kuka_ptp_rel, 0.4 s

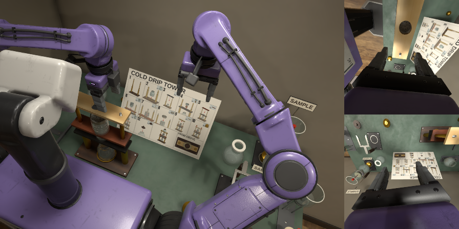R joints 140 38 77 92 1 -137 96, 431 -158 1203, 0 0 -100, -18 98 0, 74. L joints 143 39 73 114 -12 -105 12, 362 85 1121, 0 -9 -100, 100 0 0, 72. Torso joints 697. Base. Camera -60 -224 1729, 59 14 -79, 37 -92 11

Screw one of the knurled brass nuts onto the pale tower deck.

R: PTP_REL {A1 0.04, A2 0.04, A3 0.01, A4 0.07, A5 0.01, A6 0.01, A7 0.03}
L: PTP_REL {A1 0.15, A2 -0.08, A3 0.02, A4 -0.15, A5 0.23, A6 -0.15, A7 0.03}
SET_base({forward -0.4, left 0.0, turn_left -0.02})
